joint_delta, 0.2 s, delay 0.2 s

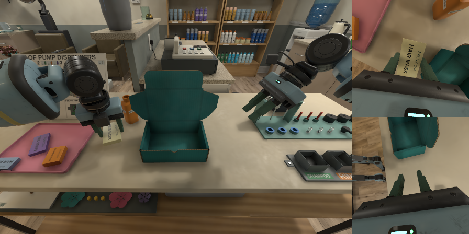R joints 126 50 -78 83 119 -85 -55, 577 -233 970, -1 58 -82, 100 2 0, 34. L joints 130 42 -89 101 85 -92 80, 564 220 900, 18 6 -98, 37 -93 1, 54. Torso joints 313. Base. Camera 229 0 1225, 78 0 -62, 0 -100 0

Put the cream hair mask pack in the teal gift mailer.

R500500500501500501500499 L505365502433510511445496
